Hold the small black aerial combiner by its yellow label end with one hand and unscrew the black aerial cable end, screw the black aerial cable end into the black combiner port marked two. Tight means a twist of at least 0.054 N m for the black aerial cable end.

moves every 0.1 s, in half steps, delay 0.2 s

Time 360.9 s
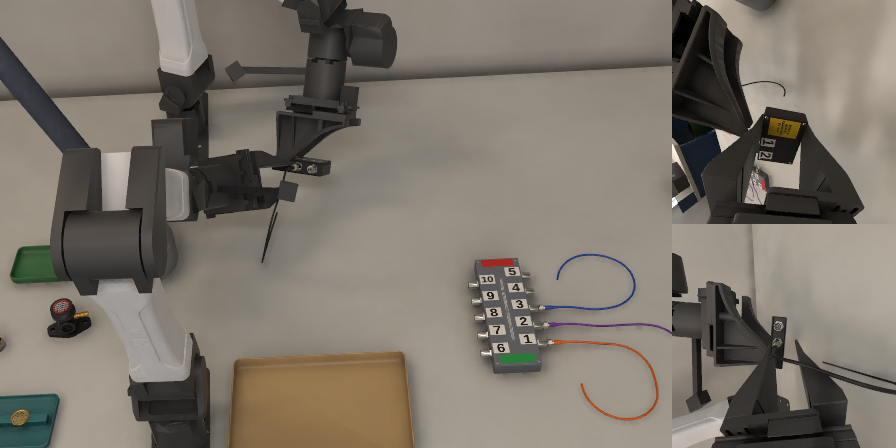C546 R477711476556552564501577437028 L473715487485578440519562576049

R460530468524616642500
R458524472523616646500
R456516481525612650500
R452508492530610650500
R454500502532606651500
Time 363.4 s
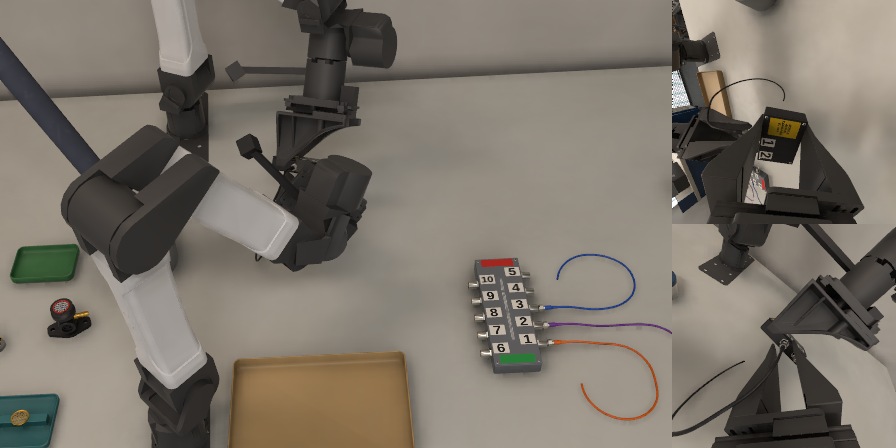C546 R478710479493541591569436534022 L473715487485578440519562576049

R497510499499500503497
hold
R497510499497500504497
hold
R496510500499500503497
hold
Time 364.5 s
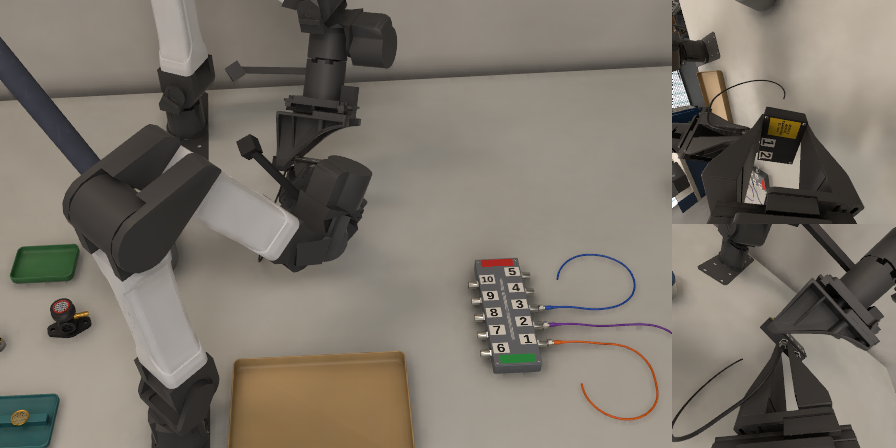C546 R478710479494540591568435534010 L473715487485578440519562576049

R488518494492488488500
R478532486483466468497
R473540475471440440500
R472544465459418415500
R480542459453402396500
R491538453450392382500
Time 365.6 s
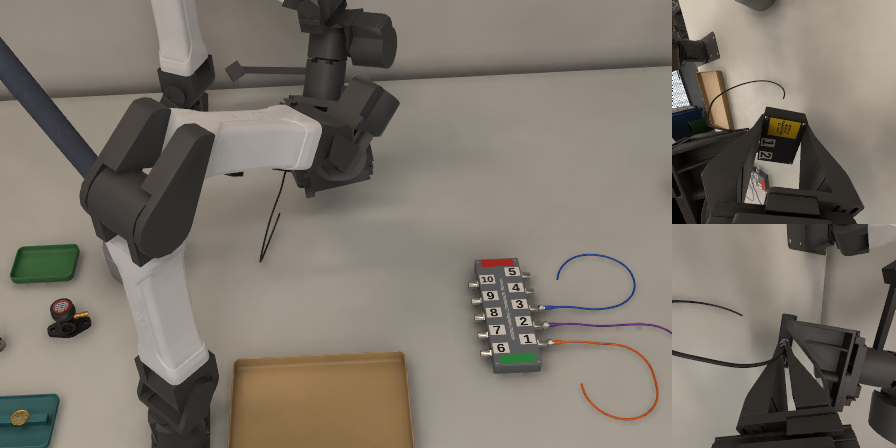C546 R477710478486570570475429566007 L473715487485578440519562576049

R546488485453396352500
R549484496455398351500
R549474505458400352500
R546462513461400350500
R540454523465400348500
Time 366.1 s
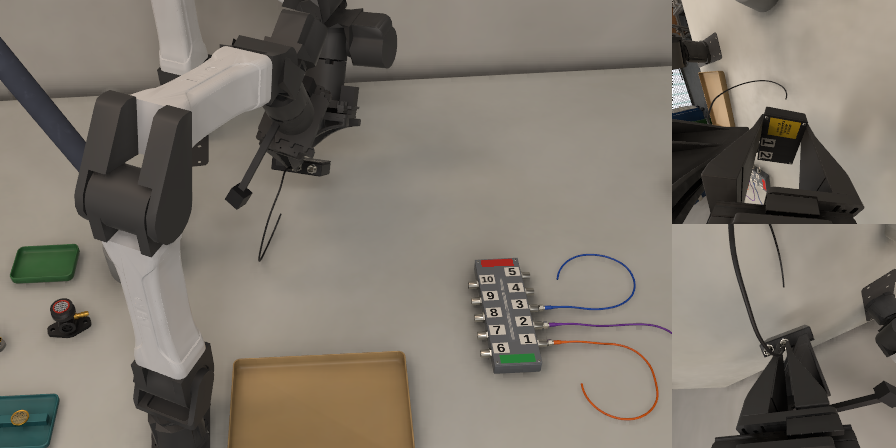C546 R477709478512585550406493534007 L473715486485578439519563576049

R533446531469398348500
R525440539472398349500
R517436541476400352500
R508436540477400354500
R503444534481406367500
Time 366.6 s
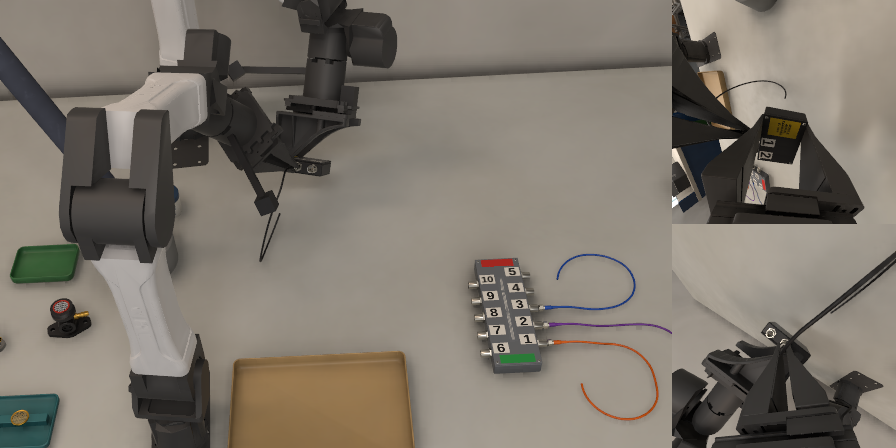C546 R478709477549571551438569464007 L473715487485578439519562576049

R500454527483416386500
R499470516485432414500
R500486504489452441521
R499494498492468464500
hold
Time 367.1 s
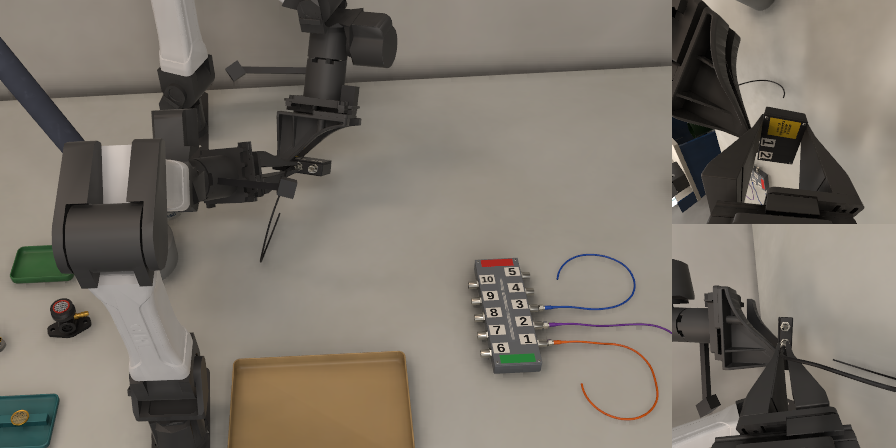C546 R479710478557548567509577437007 L473715487485579440519562576049

R500486504
hold
R498498492505510511500
R498522468502534537500
R491532453506560568500
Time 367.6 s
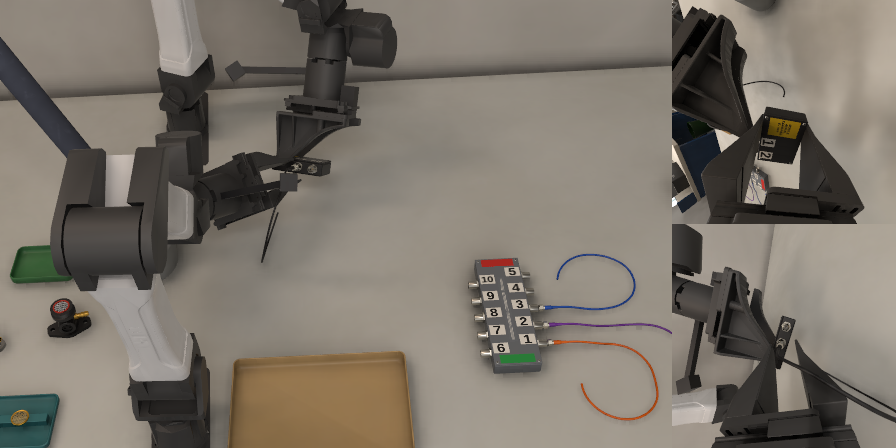C546 R478711477555543571528571435028 L473715487485579440519562576049

R487528451514584595500
R478524450520602617500
R472522456525612630500
R463526464524616639500
R458530469524616644500
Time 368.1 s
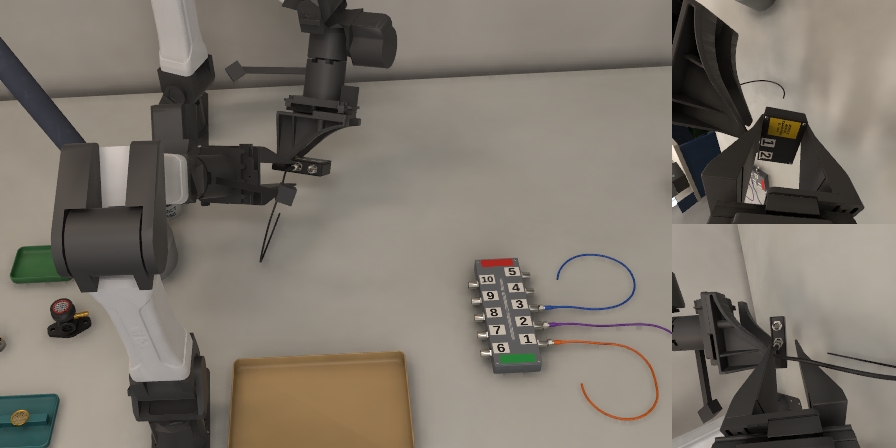C546 R477709477555558560477579444028 L473715487485579440519562576049

R457526474523614646500
R452516483525610650500
R452504496530608650500
R455492508534606650500
R459482517539604650500
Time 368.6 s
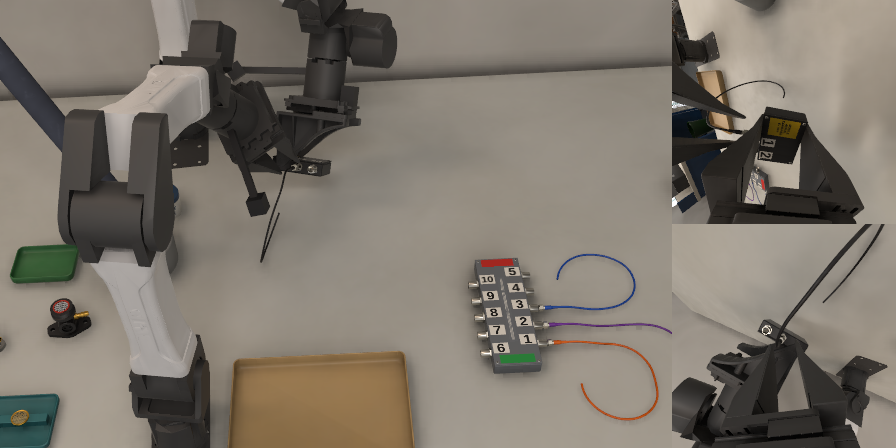C546 R476708477532582548407538498028 L473715487485579440519562576049

R467474524542600648500
R476468529547600648500
R487462533548598646500
R495466531548596646500
R502462528549596645500
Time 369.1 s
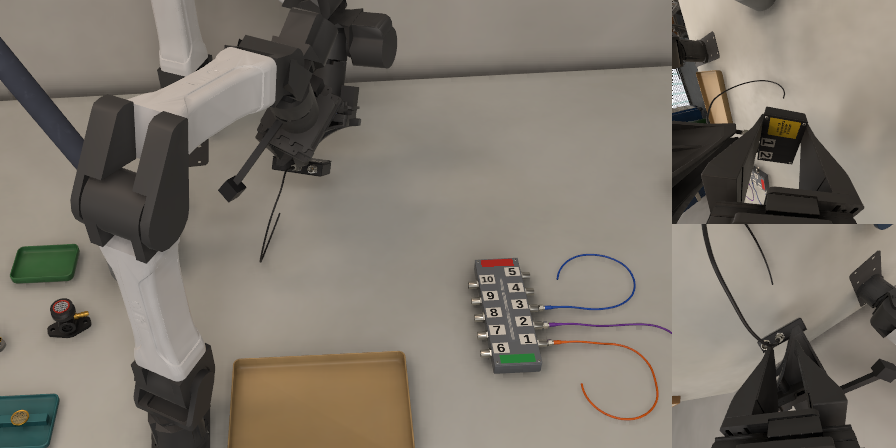C546 R477706478502582558421466551028 L473715487485579440519562576049

R508454525552596641500
R510448522553596639500
R509450518549588625500
R507458514543576604500
R506472513534562579500
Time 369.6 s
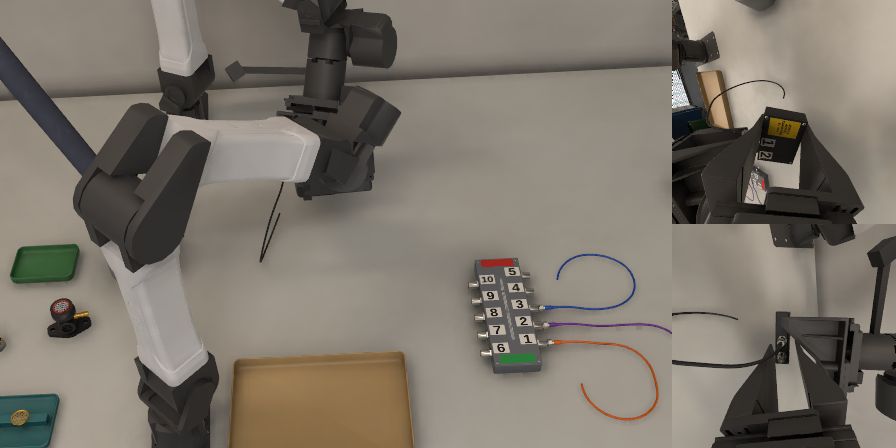C546 R478709478487557581519421559028 L473715487485579440519562576049

R507486510523546558497
R506494508517530536497
R508496507511516519497
R506502508
R505508506
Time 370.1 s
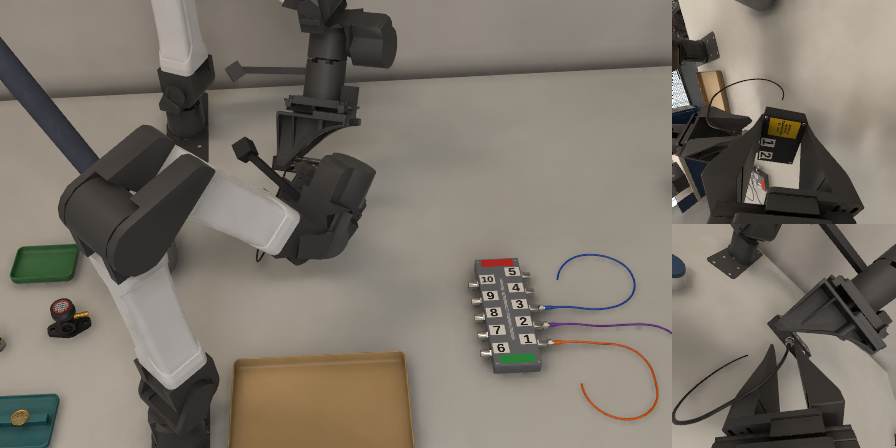C546 R477711478492544590566435538025 L473715487485579440519562576049

hold
R498514501499500503500
hold
R497510499499500503497
hold
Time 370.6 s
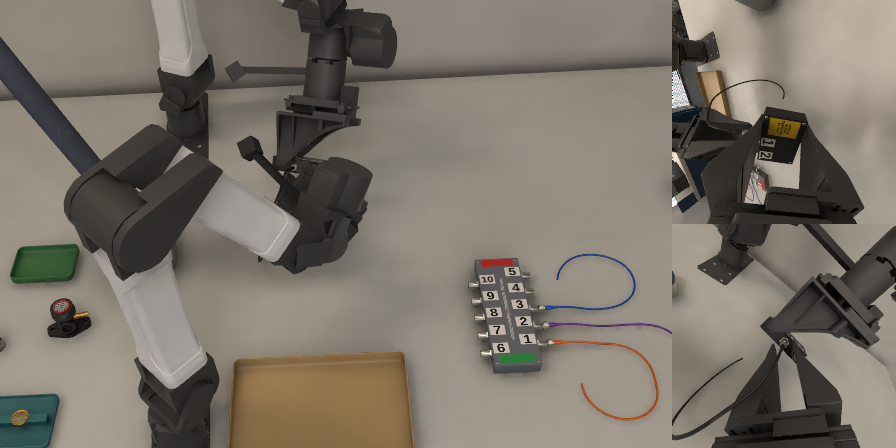C546 R478710479494540591569435533022 L473715487485579440519562576049

hold
hold
hold
R496508500499500503497
hold
R496508500499500503497
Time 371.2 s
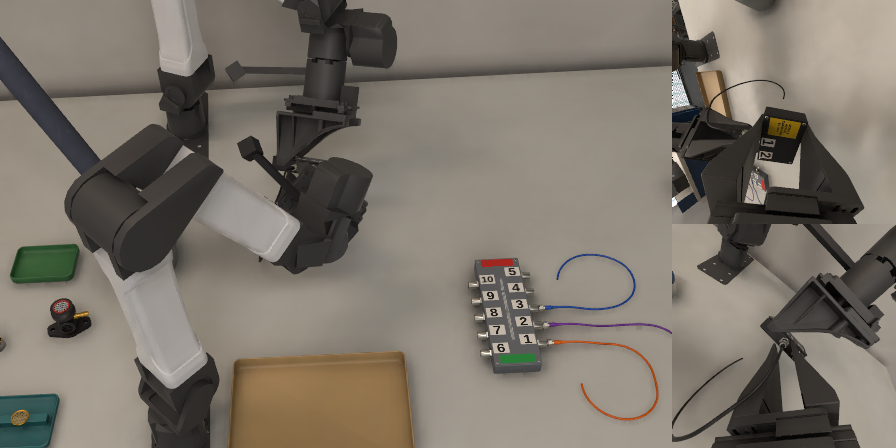C546 R478710479494540591569435533016 L473715487485579440519562576049

hold
R497508499499500503497
hold
R497508499499500503497
hold
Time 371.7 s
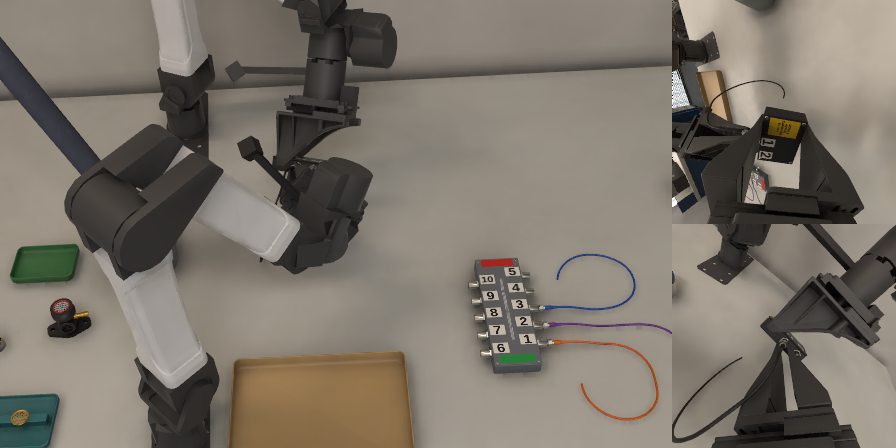C546 R478710479494540591569435533010 L473715487485579440519562576049

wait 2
R494512496496496497500
R481524487489476481500
R471534476479452457500
R471540467465426428500
R475542457455408406500
R485538454449396389500
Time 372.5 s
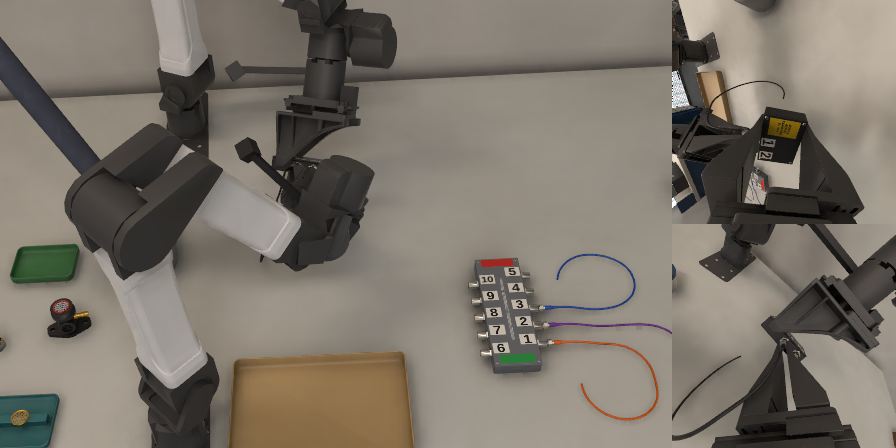C546 R478710479492542591562431537008 L472715487484579440518562576049

R495534453448390377500
R506528457446388368500
R517520461447388361500
R527506465450390358500
R535494472452394354500
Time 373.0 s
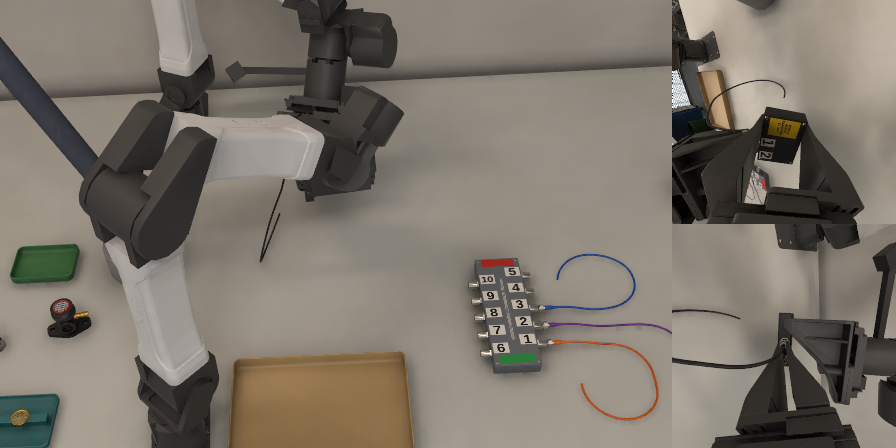C546 R478710478485567573486425565007 L473715487485578440519562576049

R541490480452396354500
R547488491453398352500
R548480499457400350500
R546470509459400349500
R541460516462400347500
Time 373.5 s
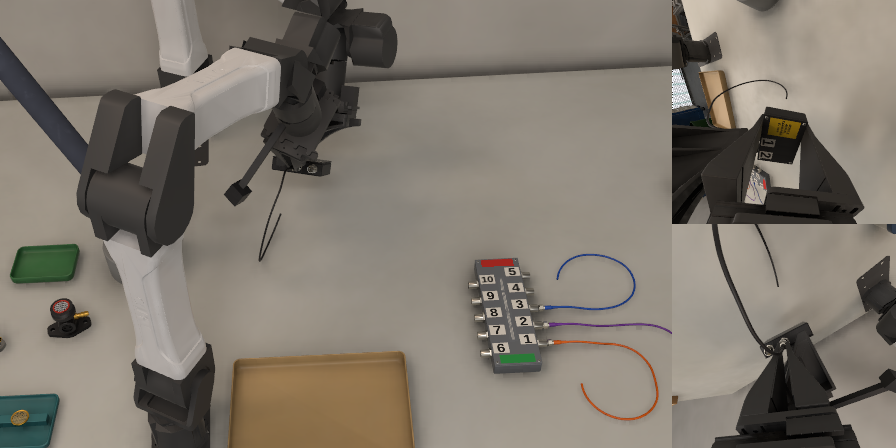C546 R477709478512585551406493534007 L473715486485578439519562576049

R536450525467400347500
R529442533471400347500
R521436539474400348500
R512436539476400352500
R504438536479404359500
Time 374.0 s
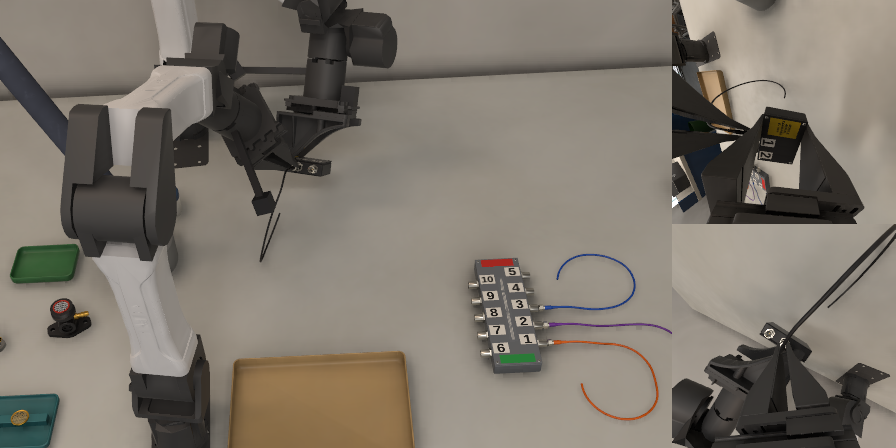C546 R478709478546573550430565469007 L473715487485578440519562576049

R501450530483412377500
R500464522486424400500
R501486511485444427500
R498504501486460451521
R499508498489476472500
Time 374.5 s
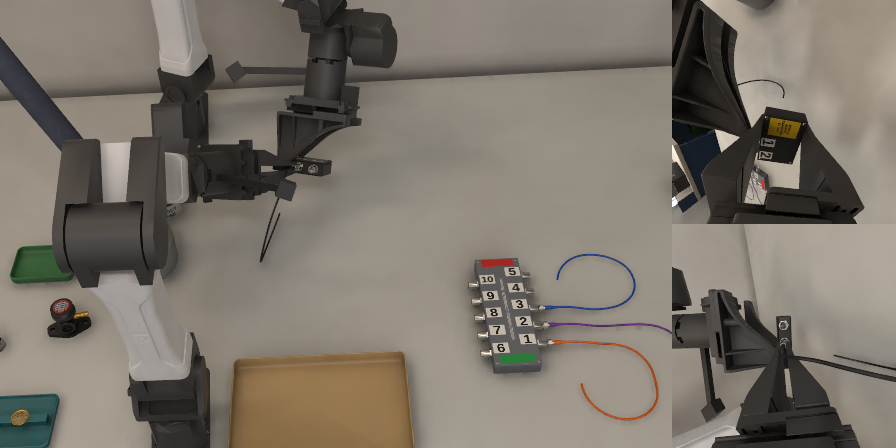C546 R478710478557550565503578438007 L473715487485579440519562576049

hold
hold
hold
hold
R499508498497496499500
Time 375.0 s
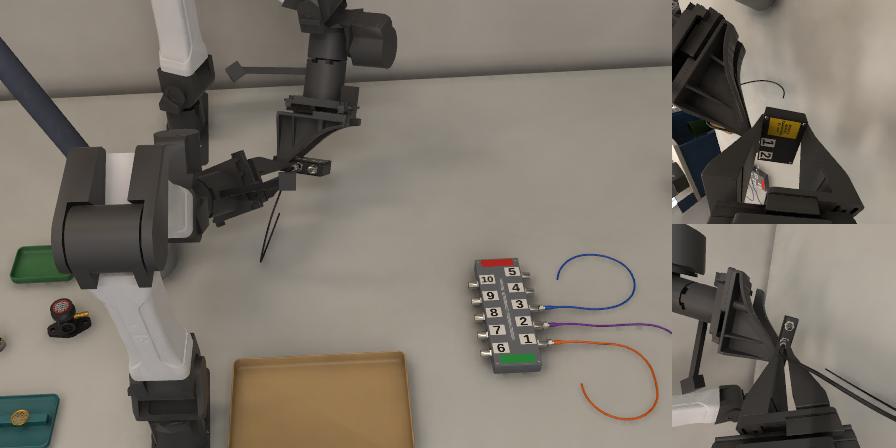C546 R478710478556542571527572436007 L473715487485579440519562576049

hold
R500510491500502504500
R500514473503522525500
R499522456507546552500
R493528448512572585500
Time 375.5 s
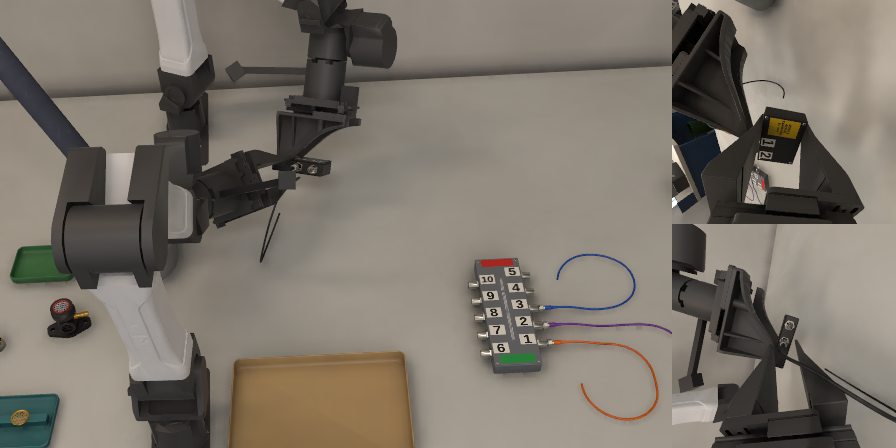C546 R478710478556543571528571436028 L473715487485579440519562576049

R486522451519594609500
R478524453522608625500
R467526458523614635500
R459532466522614643500
R457528470522614647500
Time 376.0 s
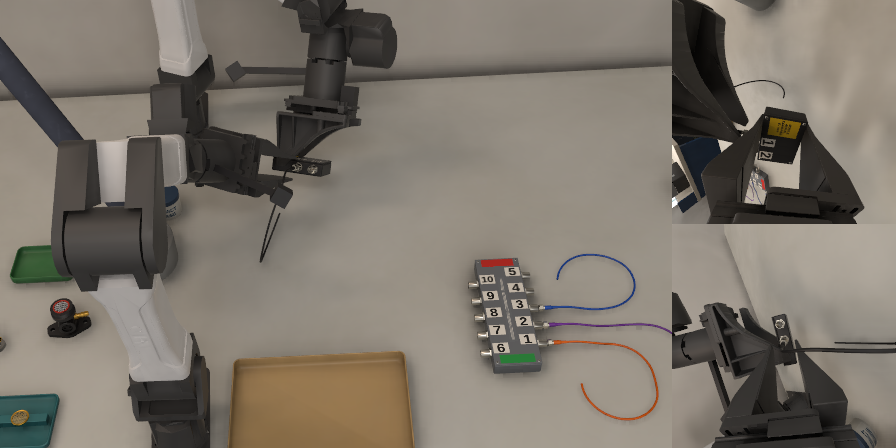C546 R477708477554560559468579448028 L473715487485579440519562576049

R454520478525612650500
R451510490528610651500
R453500500530606650500
R457490512534604650500
R465480519540602649500
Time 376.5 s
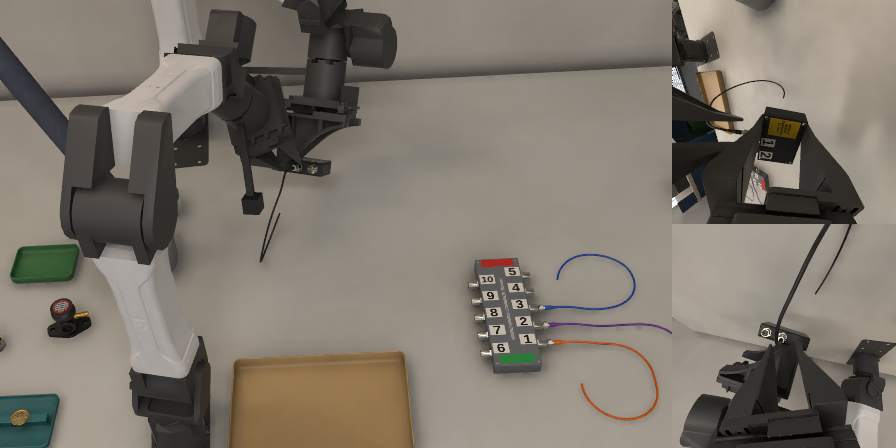C546 R477707477528583548405530505028 L473715487485579440519562576049

R471470523544600647500
R483464528546598647500
R491466531548598646500
R498466528550596647500
R506458526551596644500
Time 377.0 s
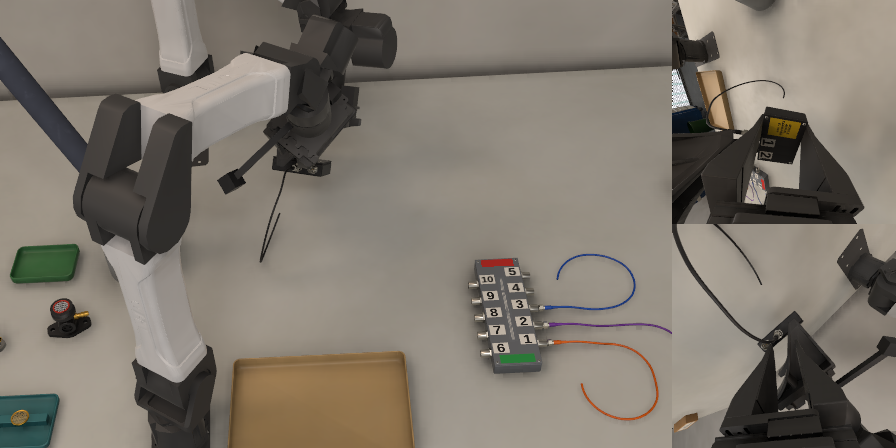C546 R478705478496578562434451557028 L473715487485579440519562576049

R507450523552596641500
R509444523551592631500
R507452519545582613500
R507466514539570595500
R506482513529554570500
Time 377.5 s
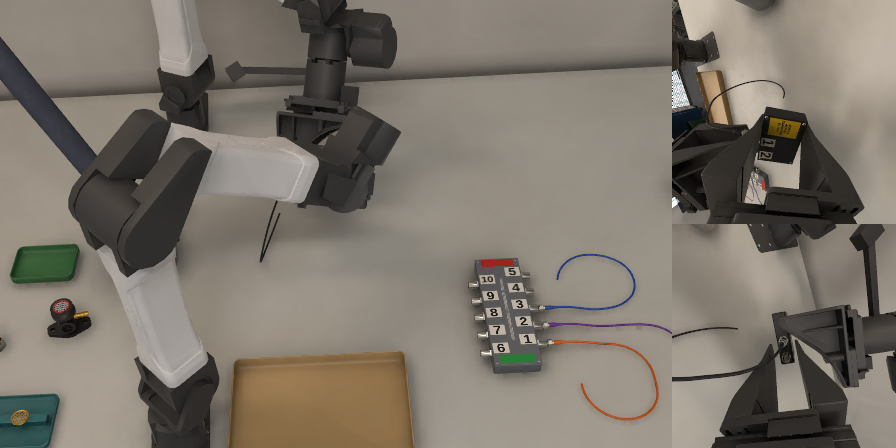C546 R478709478487555583527422556028 L473715487485579440519562576049

R507494510519538549497
R506496508513522527497
R507496510510512511497
R504502509
R501512506
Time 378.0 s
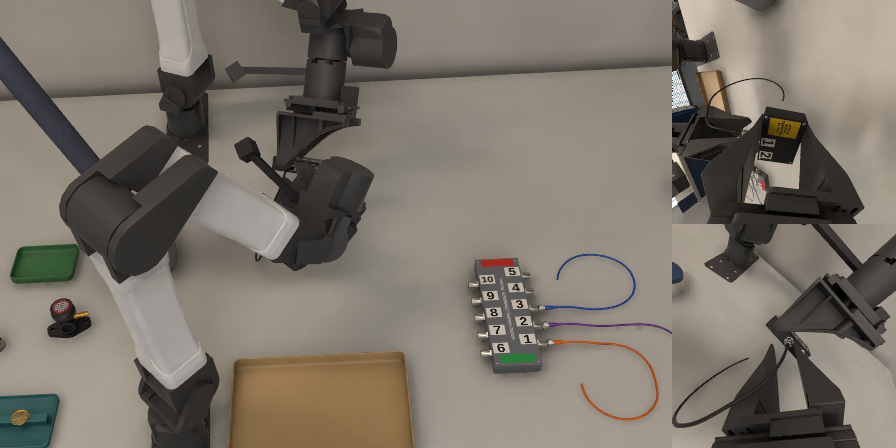C546 R477710478492542591568436535022 L473715487485579440519562576049

R499514503499502503500
hold
hold
R498510501497502504497
hold
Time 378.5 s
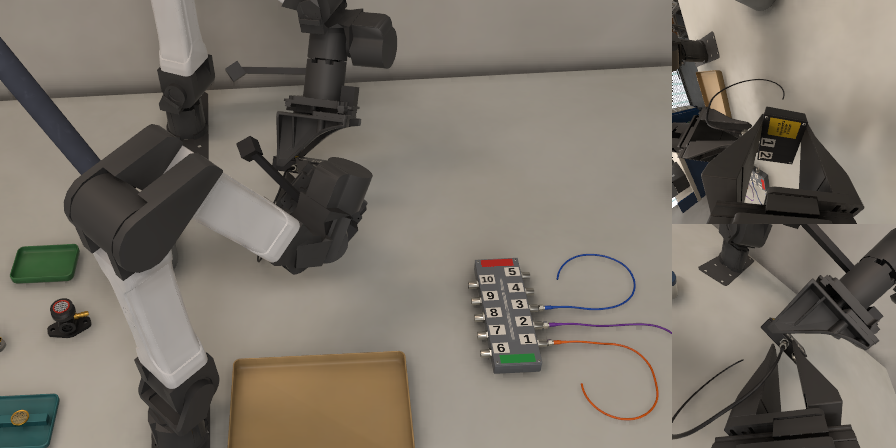C546 R478710479493540592568435533022 L473715487485579440519562576049

R498510501497502504497
hold
R498510501498500501497
hold
R498510501498500501497
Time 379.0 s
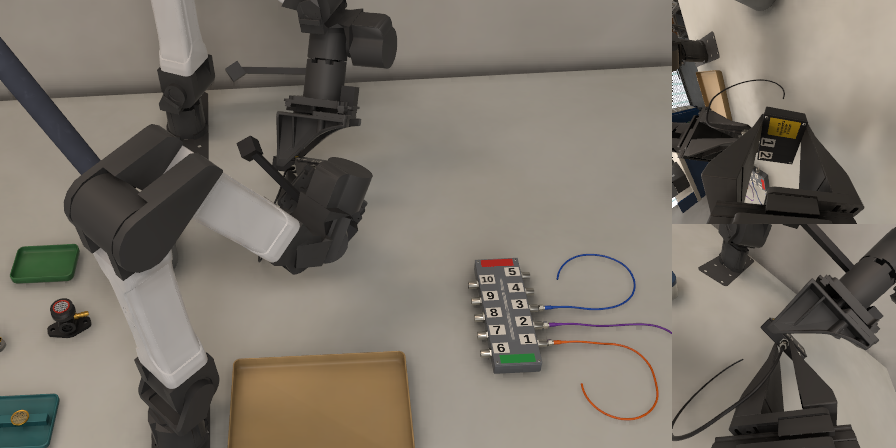C546 R478710479493540592569435533013 L473715487485579440519562576049

hold
R498510501498500501497
hold
hold
R491520495490488489500 L496494495495502504500
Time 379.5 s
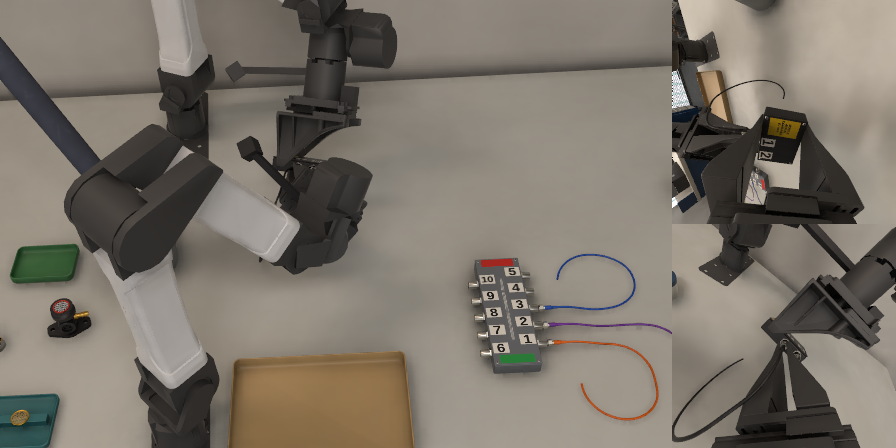C546 R478710479493540592569435533008 L473715487485579440519562576049

R481534484480468467497 L496494497497504504500
R476542474469444440500 L497494499498506505500
R476542463459420415500 L500492500499508507500
R479538457454404395500 L502490499500508509500
R488534452450394382500 L502490499499508512500
R500530453448390374500 L498490501500508513500
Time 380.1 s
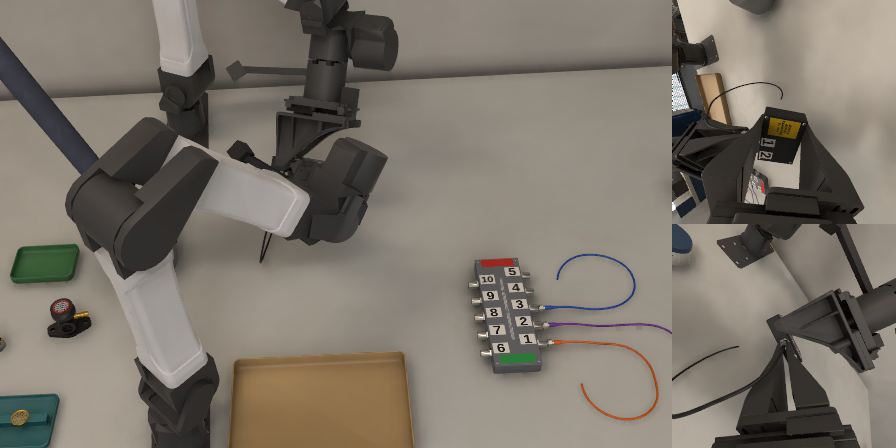C546 R477710479487550586540423551007 L473715487483579441519562576049

R509524458446388368500 L494490501501508515500
R519514462446390364500 L494490501501508515500
R531498467450392360500 L494492501501508515500
R537492476451396357500 L495492503500508513500
R543490484453396356500 L495494503502508514500
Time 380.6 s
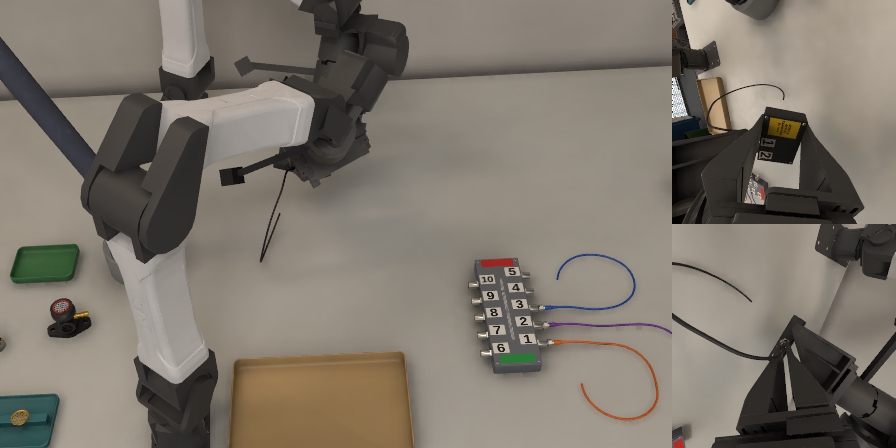C546 R478709478491577563448442563007 L473715487476579443519561577049

R546486494454398353500 L493496503502510514500
R546476503458400352500 L494494501502512514500
R545464510461402350500 L495492498502512513500
R542454518466402350500 L495490498501510511500
R537448527469400351500 L495492498501510511500
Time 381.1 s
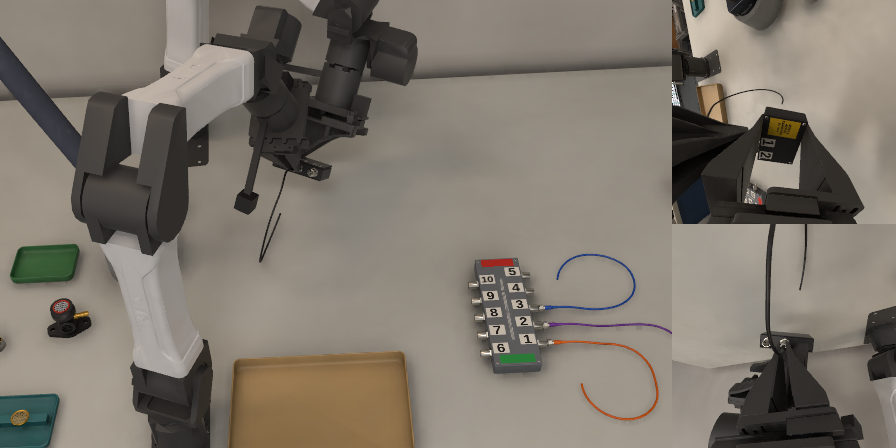C546 R478709477522585547403516517007 L473714487468578446519561577049

R529440533473400351500 L496492497501510511500
R519436535474400353500 L498494501501512511500
R510436535477402354500 L499496503504512509500
R502444532479408368500 L500498504503512507500
R499454525483418386500 L499498503503512507500
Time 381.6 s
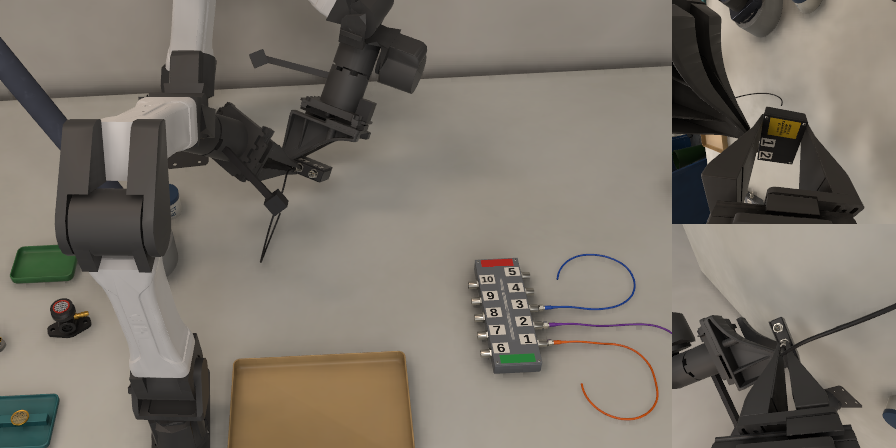C546 R478710477554563556459577451007 L473714487461577449518561577049

R497466517487434413500 L500498500
R497476508489452436500 L502498499
R495486498492470460500
R495494489494484478500
R494496483496492491500
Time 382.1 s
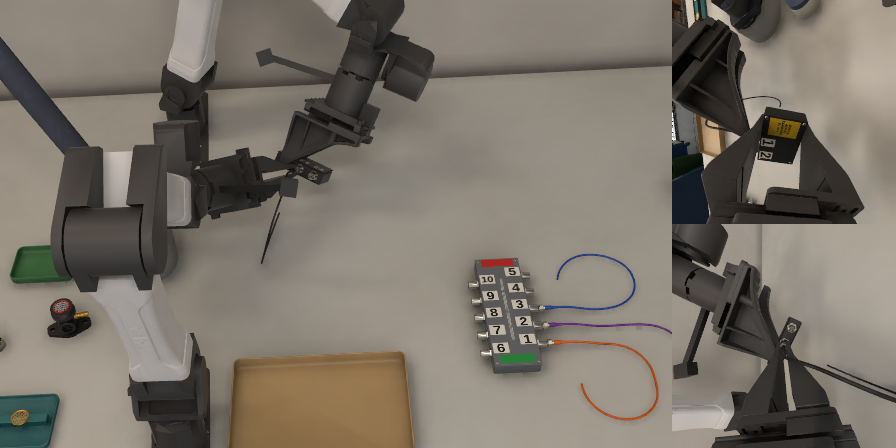C546 R479710477557545569517575436007 L473714488457576451519560578049

R496496482496494497500
R496492482497494499500
R496490487499494498500
R501492488500492500500
R507500488500494500500
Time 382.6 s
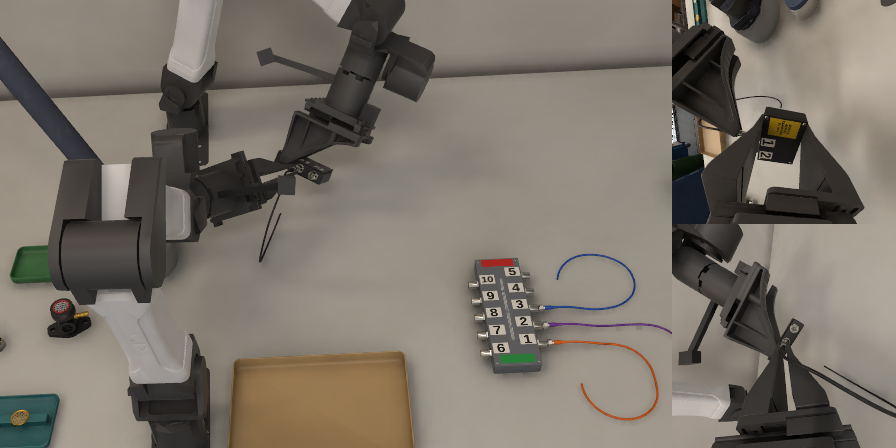C546 R478708475556542571524574437007 L473714488457576451519560577049

R516510488497494499500
R523522487496496500500
R522524490496496500500
R517518494497498499500
R512508503
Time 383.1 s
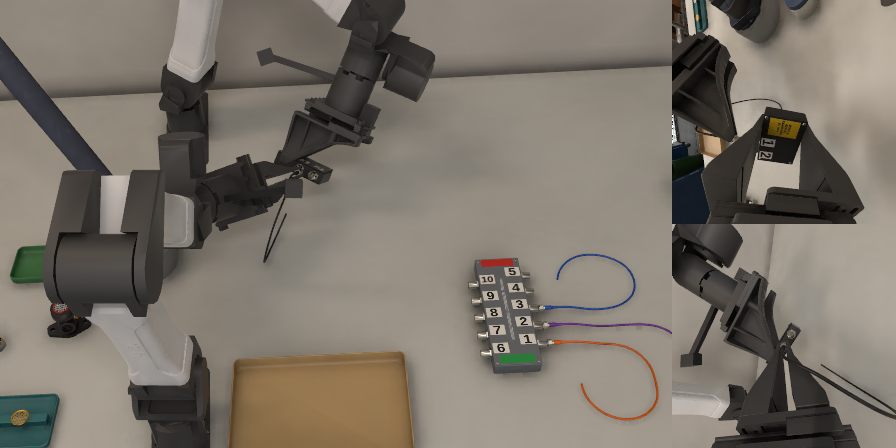C546 R481709473556543571525573436007 L473714488457576451519560577049

R508496512502498499500
R507492514504498498500
hold
hold
hold
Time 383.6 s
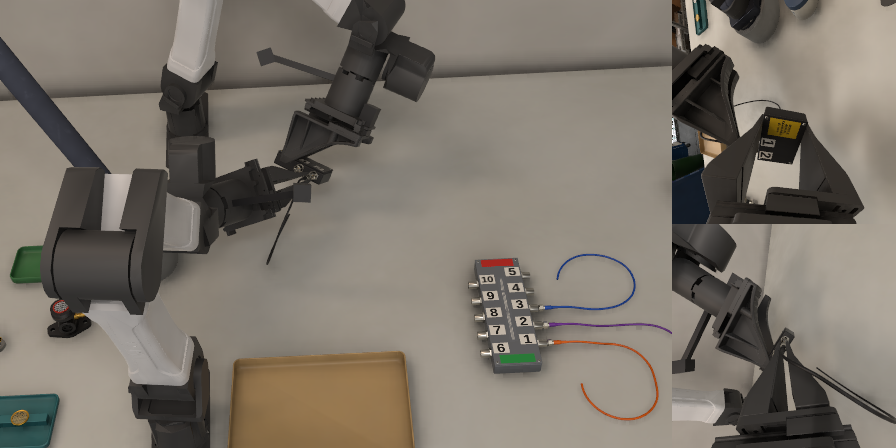C546 R483710472556544570524572436007 L473714488457576451519560577049

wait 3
R504492509504502498500 L500498500500502500500
R507496505504504498500 L500498500500500500500
R507498505
R507496505505506497500
R507494505
